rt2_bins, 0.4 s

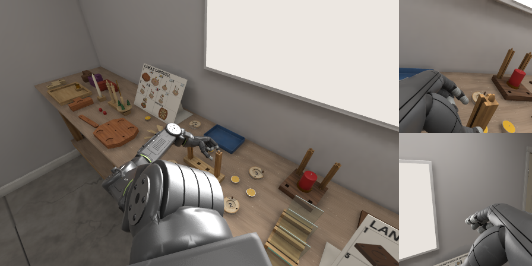R 509 -215 745, 37 69 -62, 92 -19 33, 81, tips 13 -10 103, 18 89 104, 3 89 105, -11 90 102, -24 88 86. L 259 596 149, 47 -67 -57, -81 -58 0, 23, tips 13 -14 104, 13 -65 105, 5 -36 62, -9 -34 56, -18 -32 50. Base. Head 77 40. Camera 72 84 721, 18 75 -64, 97 -23 0

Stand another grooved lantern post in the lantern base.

0 128 128 128 128 128 128 0 128 128 128 128 128 128 128 128 128 128 128 128 128 128 128 134 120 121 128 128 128 181 128 128 128 128 128 128 128 128 128 128 128 128 128 128 128 128 128 128 128 128
